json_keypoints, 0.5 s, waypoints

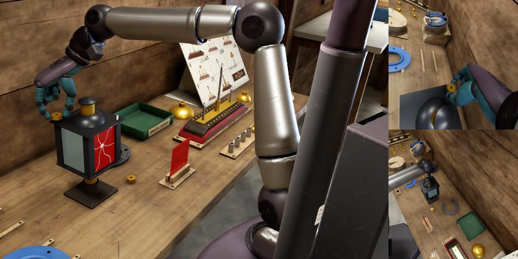R 546 265 235, -1 0 -100, 37 93 0, 14, tips 15 26 124, 16 66 125, 6 45 63, -10 43 56, -22 42 51. Camera -295 596 665, 65 -60 -46, -64 -76 8
{"arm": {"points": [546.9, 265.1, 354.8, 539.5, 249.0, 234.8, 552.2, 280.9, 234.7], "thumb": [14.9, 26.3, 124.1], "index": [15.6, 66.3, 125.0], "middle": [6.2, 45.0, 62.7], "ring": [-10.1, 42.6, 55.7], "little": [-21.9, 41.8, 50.8]}}

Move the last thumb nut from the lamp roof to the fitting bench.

{"arm": {"points": [545.6, 264.7, 355.4, 527.3, 259.5, 235.4, 564.1, 270.0, 235.4], "thumb": [14.9, 23.7, 124.1], "index": [15.5, 69.5, 125.1], "middle": [6.2, 44.3, 69.2], "ring": [-10.1, 40.8, 62.9], "little": [-21.0, 39.8, 57.0]}}
